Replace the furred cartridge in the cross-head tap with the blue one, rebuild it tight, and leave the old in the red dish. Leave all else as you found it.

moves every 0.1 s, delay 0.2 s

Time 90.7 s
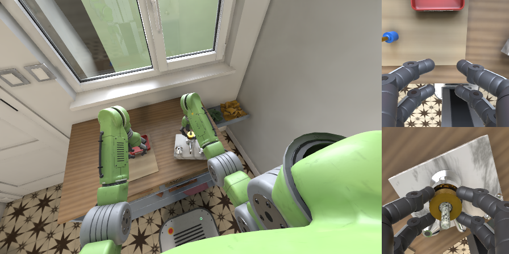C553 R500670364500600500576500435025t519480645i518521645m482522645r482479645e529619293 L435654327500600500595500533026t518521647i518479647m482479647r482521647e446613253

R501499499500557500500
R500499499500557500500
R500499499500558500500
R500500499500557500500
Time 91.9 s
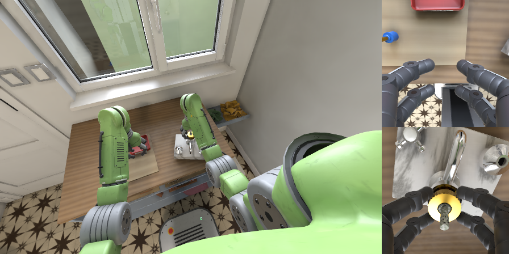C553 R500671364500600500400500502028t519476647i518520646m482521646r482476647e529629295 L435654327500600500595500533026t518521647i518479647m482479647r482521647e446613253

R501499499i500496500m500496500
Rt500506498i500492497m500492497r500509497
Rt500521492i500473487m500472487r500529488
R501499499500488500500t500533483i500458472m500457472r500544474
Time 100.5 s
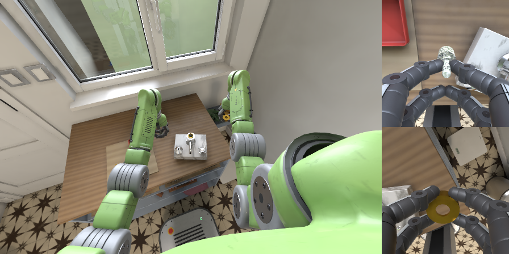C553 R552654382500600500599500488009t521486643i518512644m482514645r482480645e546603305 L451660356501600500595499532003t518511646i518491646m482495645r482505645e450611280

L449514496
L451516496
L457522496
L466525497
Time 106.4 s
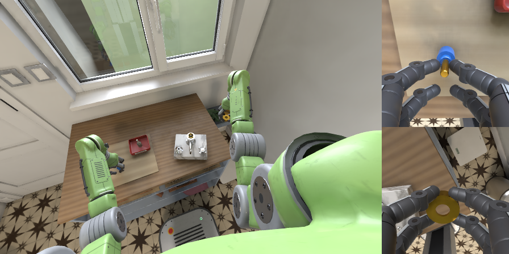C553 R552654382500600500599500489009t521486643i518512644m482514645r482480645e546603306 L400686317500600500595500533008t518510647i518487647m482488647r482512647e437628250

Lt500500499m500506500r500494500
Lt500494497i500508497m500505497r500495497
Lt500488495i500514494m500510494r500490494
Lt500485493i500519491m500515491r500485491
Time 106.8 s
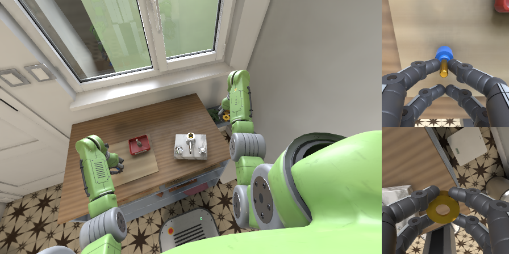C553 R552654382500600500599500489009t521486643i518512644m482514645r482480645e546603306 L400686317500600500595500533007t518510648i518487647m482493647r482507647e438628249

hold
Lt500487494
hold
hold
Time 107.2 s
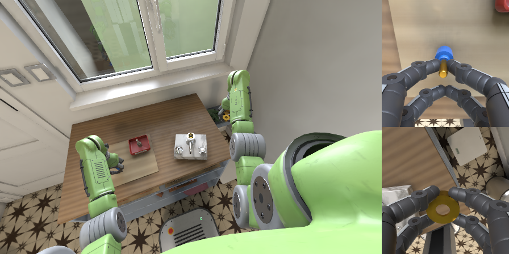C553 R552654382500600500599500489009t521486643i518512644m482514645r482480645e546603305 L400686317500600500595500533003t518507647i518488647m482495645r482506645e438628249

L500489499
L501479499
L508468502
L517462506
L528463511
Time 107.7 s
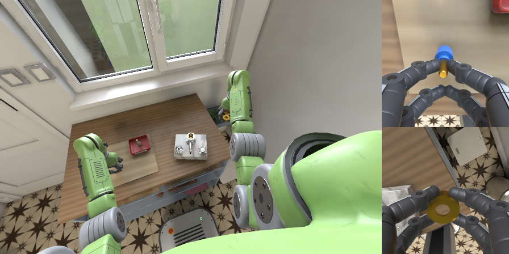C553 R552654382500600500599500489009t521486643i518512644m482514645r482480645e547603305 L401680317500600500595500533003t518507647i518488647m482495645r482506645e438625250

L537468515
L544476517
L547480518
L548484518
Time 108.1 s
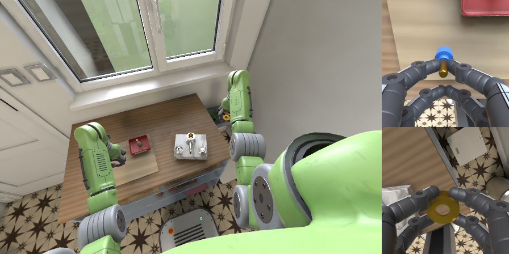C553 R552654382500600500599500489009t521486643i518512644m482514645r482480645e546603306 L413666323500600500595500533003t518507647i518488647m482495645r482506645e441620252

L547486518
L548488519
L549489519
L549491519
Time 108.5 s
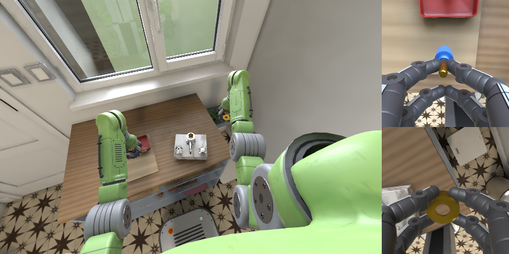C553 R552654382500600500599500489009t521486643i518512644m482514645r482480645e546603305 L436659332499600500595501533003t518507647i518488647m482495645r482506645e446617258

L548492519
L548493519
L549494519
L549495519
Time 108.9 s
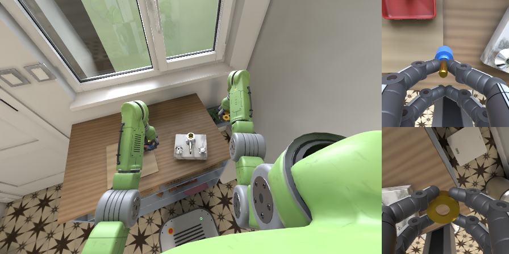C553 R552654382500600500599500489009t521486643i518512644m482514645r482480645e546603305 L453657339499600499595501533003t518507647i518488647m482495645r482506645e452614266

L549496519
L549497519
L548497519
L548498519
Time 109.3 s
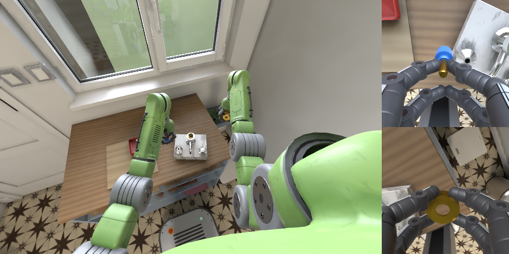C553 R552654382500600500599500489009t521486643i518512644m482514645r482480645e546603305 L477655349499600499595501533003t518507647i518488647m482495645r482506645e461611276

L547499518
L541501516
L531502513
L517506506
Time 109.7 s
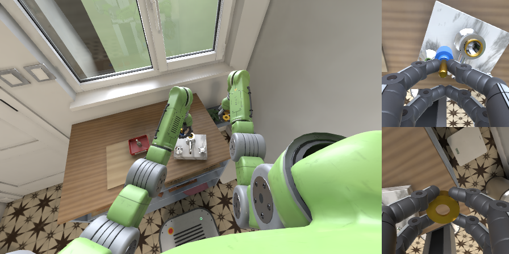C553 R552654382500600500599500489009t521486643i518512644m482514645r482480645e546603305 L494655356499600499595501532003t518507647i518488647m482495645r482506645e471606285

L505508501
L498507499
hold
hold
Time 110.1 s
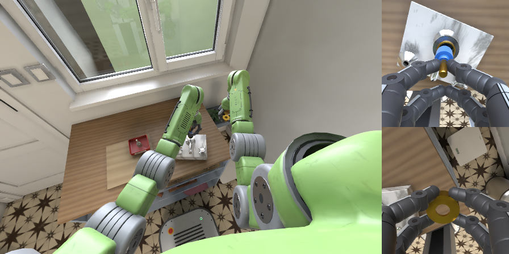C553 R551654382500600500599500489009t521486643i518512644m482514645r482480645e546603305 L501658358500600499595501532003t518507647i518488647m482495645r482506645e473606287

hold
L501500499
L503502499
L502505499
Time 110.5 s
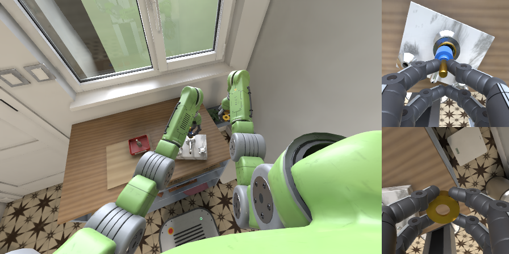C553 R552654382500600500599500489009t521486643i518512644m482514645r482480645e546603305 L501658359500600500595500533003t518507647i518488647m482495645r482506645e473607287

L500508498
hold
L499501498
L499499499
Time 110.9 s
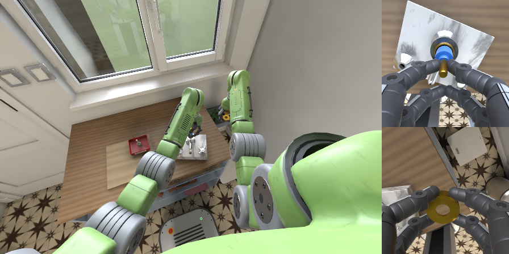C553 R552654382500600500599500489009t521486643i518512644m482514645r482480645e546603305 L502661359500600500595500533003t518507647i518488647m482495645r482506645e473608287

Lt500488495i500519491
L499500499
L499505498
L499510498
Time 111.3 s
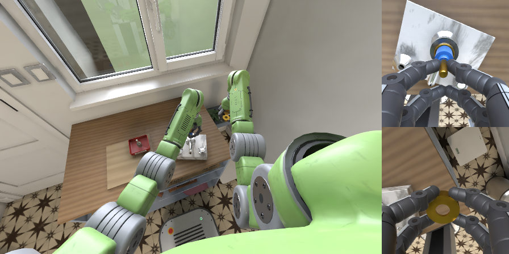C553 R552654382500600500599500489009t521486643i518512644m482514645r482480645e546603305 L502661359500600500595500533003t518507647i518488647m482495645r482506645e473608287

L499513499
L499512499
L498508498
hold
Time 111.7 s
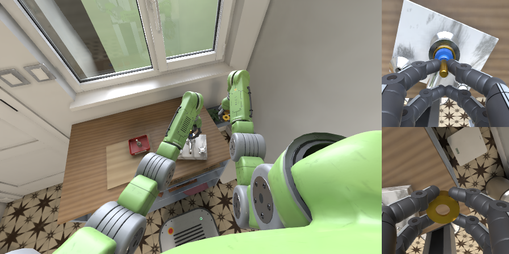C553 R552654382500600500599500489009t521486643i518512644m482514645r482480645e546603305 L502666359500600500595500532003t518507647i518488647m482495645r482506645e473609287

hold
Lt500491496i500514494m500510495r500490495
L499499499t500497499i500505499m500504499r500496499
Lt500501500i500499500m500499500r500501500
Lt500501500i500499500m500499500r500501500
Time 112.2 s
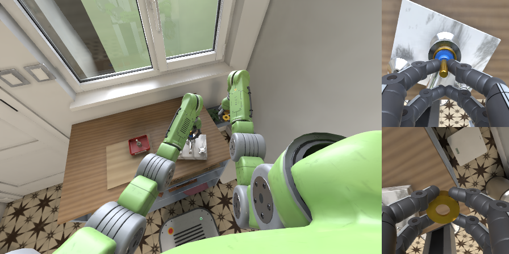C553 R552654382500600500599500489009t521486643i518512644m482514645r482480645e546603305 L501667359500600500595500532006t518509648i518487647m482493646r482507646e473610287

Lt500502500i500498500m500498500r500502500
Lt500502500i500498500m500498500r500502500
Lt500507500i500494500m500494500r500506500
L499497498t500511499i500490499m500488500r500512500
L499492498i500492499
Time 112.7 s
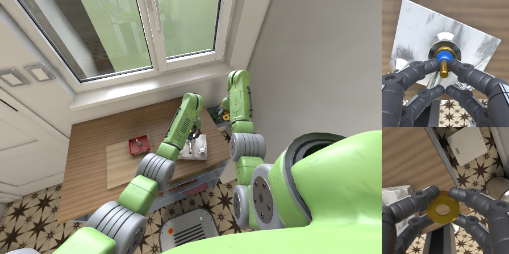C553 R552654382500600500599500489009t521486643i518512644m482514645r482480645e546603305 L501667359500600500595500532011t518512648i518484647m482491646r482509646e473610287

L499484499i500496500m500491501r500508501
L500476499i500501501
L492474495i500502501
L476478487i500502500r500501500
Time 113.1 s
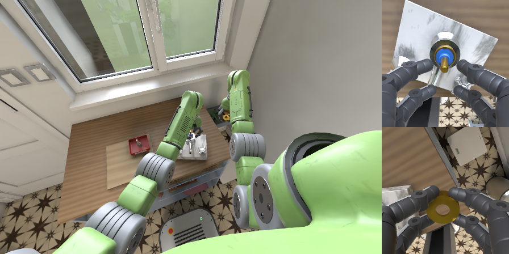C553 R552654382500600500599500489009t521486643i518512644m482514645r482480645e546603305 L501661359500600500595500533028t518521647i518477647m482480647r482520646e473608287

R497497498 L460485479
R492495496 L450490475
R482494492 L447493473
R470495488 L447496473
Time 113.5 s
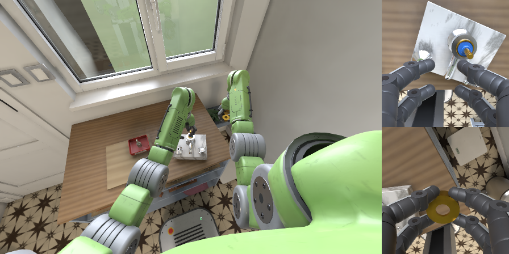C553 R550653381500600500599500488009t521486643i518512644m482514645r482480645e545603305 L485654351501600501595499533026t518521647i518479647m482479647r482521647e465610280

R461496485 L447497473
R455497483 L447498473
R452498482 L447498473
R450500482 L447499474
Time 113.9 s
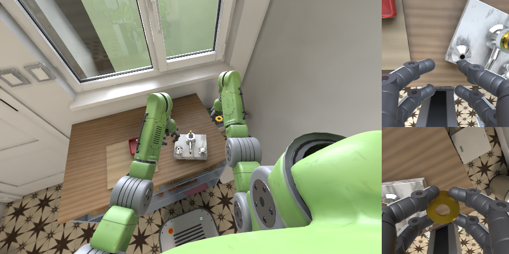C553 R536652376500600500599500488009t521486643i518512644m482514645r482480645e540604300 L466653342501600501595499533026t518521647i518479647m482479647r482521647e455613268

R451502482 L447500474
R451502482 L450501475
R453504482 L457502478
R457507483 L470503485
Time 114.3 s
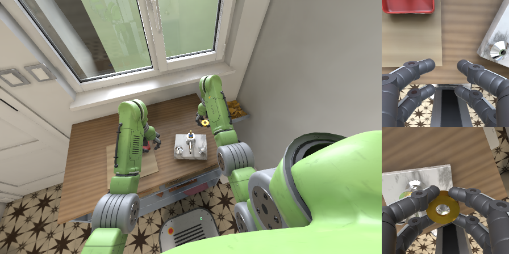C553 R516653369501600500599500488009t521486643i518512644m482514645r482480645e534606296 L445653332501600501595499533026t518521647i518479647m482479647r482521647e448614258

R465508487 L483503491
R478509492t497519490i500469481m500467480r500536480 L493502496
R489507496
Rt498517491i500471483m500469482r500534482 L501500499
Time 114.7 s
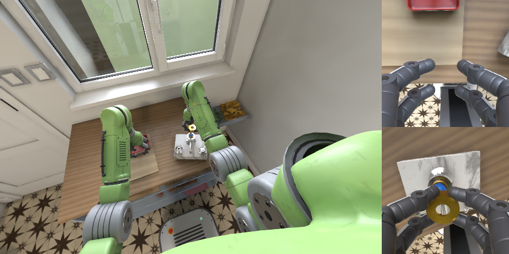C553 R501656364501600500599499488009t521486643i518512644m482514645r482480645e530609294 L437654328501600500595499532026t518521647i518479647m482479647r482521647e447614254

R500500498
hold
hold
R502500500
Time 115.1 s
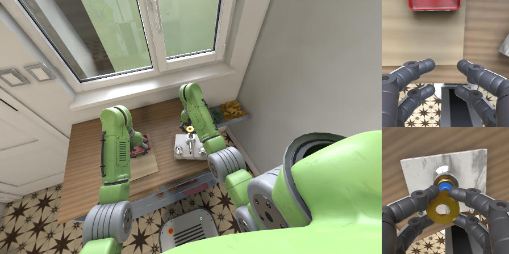C553 R500657364500600500599500489009t521486643i518512644m482514645r482480645e529610293 L437654327500600500595500532026t518521647i518479647m482479647r482521647e446614254

R504504501
R503511500
R501518499
R500522499
